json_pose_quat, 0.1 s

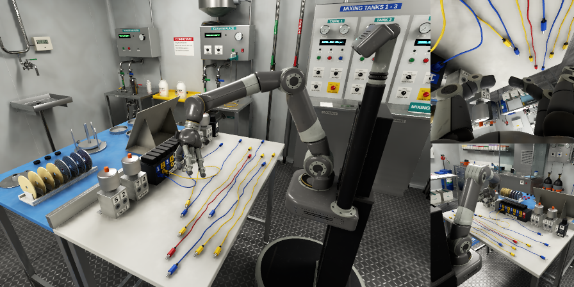R 565 344 146, 2 50 -87, -85 46 25, 24, tips 0 -25 158, 30 122 159, 0 22 160, -30 124 157. Base. Camera 48 1048 668, 41 -81 -42, -90 -45 -2
{"arm": {"position": [0.565, 0.344, 0.146], "rotation": [0.135, -0.470, 0.844, 0.221], "gripper": 0.024, "thumb": [0.000, -0.025, 0.158], "index": [0.030, 0.122, 0.159], "middle": [0.000, 0.022, 0.160], "ring": [-0.030, 0.124, 0.157]}, "base": [0.000, 0.000, 0.000]}

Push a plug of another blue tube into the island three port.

{"arm": {"position": [0.547, 0.361, 0.136], "rotation": [0.129, -0.535, 0.810, 0.201], "gripper": 0.025, "index": [0.030, 0.126, 0.156]}}
